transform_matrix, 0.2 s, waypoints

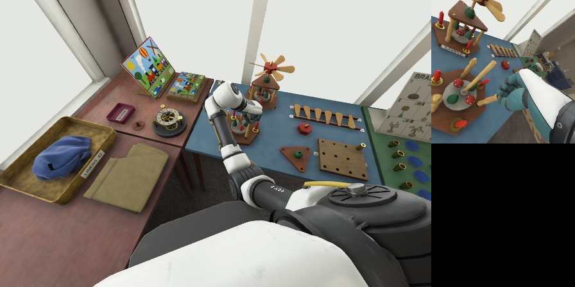R 481 -335 167, -8 -11 -99, 5 -99 11, 0, tips 15 39 125, 23 54 125, 6 53 126, -10 42 57, -21 41 52. Base. Camera 59 -26 732, 52 -18 -83, -32 -95 0
matrix: 0.995 0.049 -0.083 0.481 0.040 -0.993 -0.110 -0.335 -0.088 0.106 -0.990 0.167; gripper: 0.000; thumb: 0.015 0.039 0.125; index: 0.023 0.054 0.125; middle: 0.006 0.053 0.126; ring: -0.010 0.042 0.057; little: -0.021 0.041 0.052
base: 0.000 0.000 0.000

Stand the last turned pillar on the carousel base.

matrix: 0.995 0.049 -0.082 0.481 0.040 -0.993 -0.109 -0.335 -0.087 0.105 -0.991 0.167; thumb: 0.015 0.045 0.123; index: 0.022 0.050 0.124; middle: 0.006 0.051 0.124
